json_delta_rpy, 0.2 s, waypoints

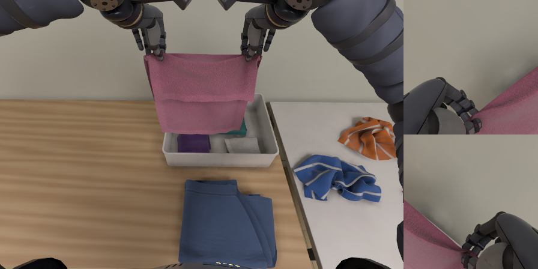R 542 -114 1256, 16 -1 -99, 99 8 16, 2, tips 16 43 122, 22 60 126, 4 60 126, -13 54 122, -27 55 109. L 541 105 1258, 17 0 -99, -98 8 -17, 2, tips 19 -43 123, 21 -62 126, 4 -59 125, -13 -53 122, -28 -55 109. Base. Head 0 53. Camera 124 2 1485, 61 0 -80, 0 -100 0

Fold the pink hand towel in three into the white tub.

{"right": {"position": {"x": 17.1, "y": -16.0, "z": -1.2}, "rotation": {"roll": 0.0, "pitch": 0.5, "yaw": 0.0}, "grip": 0.00, "thumb": {"thumb_x": 2.7, "thumb_y": 24.2, "thumb_z": -12.3}, "index": {"index_x": -1.8, "index_y": -18.1, "index_z": -7.4}, "middle": {"middle_x": 0.9, "middle_y": -9.0, "middle_z": -4.2}, "ring": {"ring_x": 0.1, "ring_y": 0.7, "ring_z": -0.3}, "little": {"little_x": 0.1, "little_y": 0.0, "little_z": 0.0}}, "left": {"position": {"x": 17.1, "y": -16.0, "z": -1.2}, "rotation": {"roll": 0.0, "pitch": 0.5, "yaw": 0.0}, "grip": 0.00, "thumb": {"thumb_x": 0.8, "thumb_y": -23.4, "thumb_z": -12.6}, "index": {"index_x": -0.7, "index_y": 20.3, "index_z": -7.7}, "middle": {"middle_x": 0.7, "middle_y": 8.0, "middle_z": -3.5}, "ring": {"ring_x": 0.0, "ring_y": 0.1, "ring_z": 0.0}, "little": {"little_x": 0.1, "little_y": 0.0, "little_z": 0.0}}, "head": {"pan": 0.0, "tilt": 0.1}}
